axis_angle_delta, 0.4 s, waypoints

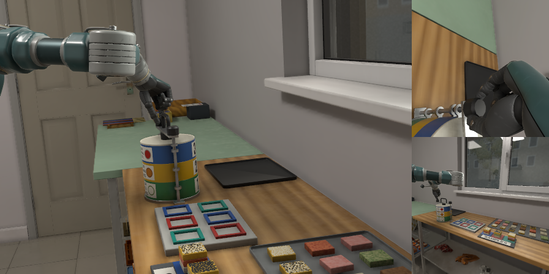R 468 -274 1048, 10 -24 -97, 93 36 1, 12, tips 15 28 124, 16 65 125, 7 44 67, -10 40 60, -21 39 54. Base. Camera -593 -1382 1272, 74 65 -18, 65 -76 -7

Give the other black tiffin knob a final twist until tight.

position: -0.1 -0.1 -0.1; rotation: 0.03 -0.01 -1.00 5.7; gripper: 0.0; thumb: 0.3 3.0 -1.2; index: 0.4 -2.9 -1.2; middle: 0.0 0.0 -0.4; ring: 0.0 0.1 -0.3; little: 0.0 0.1 -0.3
base: 0.0 0.0 0.0
